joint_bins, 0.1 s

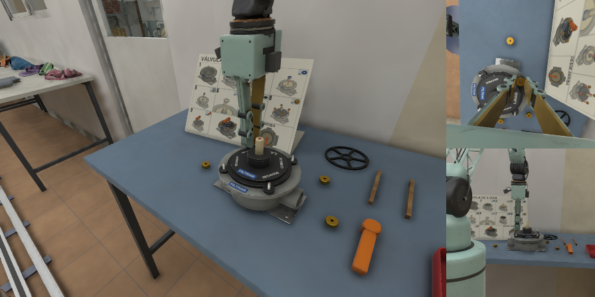R joints 19 38 113 0 29 -110, 699 -227 122, 0 0 -100, 100 2 0, 23. Torso joints 157. Base. Camera 275 -490 406, 64 55 -54, 62 -78 -6

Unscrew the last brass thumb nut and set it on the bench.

128 128 128 129 127 96 18 128 128 128 128
